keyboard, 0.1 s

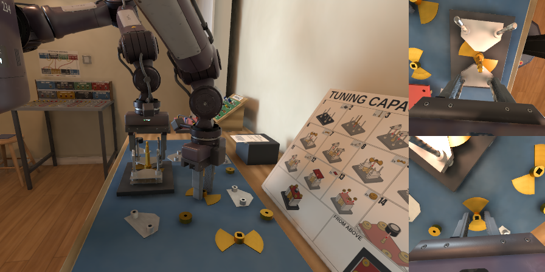R 8 272 468, 0 100 0, 57 0 82, 32. L -147 238 588, 0 100 0, -98 -1 -18, 69. Base. Camera 1148, 1 29 96, 100 -4 0

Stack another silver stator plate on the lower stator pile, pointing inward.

R> x16 L> z13
